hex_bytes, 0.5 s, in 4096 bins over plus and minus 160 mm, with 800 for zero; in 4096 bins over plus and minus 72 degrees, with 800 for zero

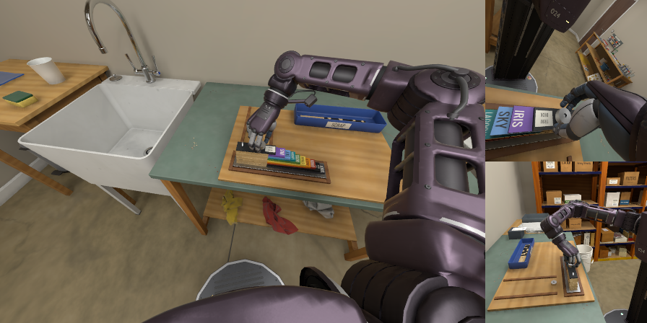R 56 345 337, -1 100 0, -69 0 -73, 29, tips 12 18 104, 20 60 105, 6 60 105, -8 34 56, -18 33 50. Base. Camera 1305, 0 79 62, 100 0 0

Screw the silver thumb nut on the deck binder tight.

7F080C8017FC8068BDE978008598008017B480A7F37D6801800800800800800800800800800
